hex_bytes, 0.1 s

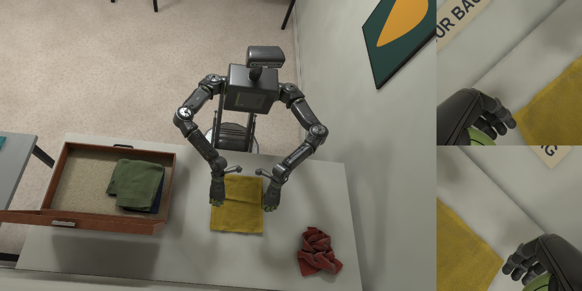R 139 1355 364, -1 100 0, 8 0 -100, 38, tips 15 20 124, 21 73 126, 4 73 126, -13 73 121, -28 76 110. L 378 1353 345, -1 100 1, 20 -1 98, 38, tips 15 -21 124, 21 -73 126, 4 -73 125, -12 -73 122, -28 -76 109. Base. Camera 1516, 9 90 44, 99 -10 0

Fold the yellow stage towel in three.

7FF82081480A8008009C08008008008008008008008008008008008008008008007F97E18157F88028009BE8008008008008008008008008008008008008008008008EA7F5800
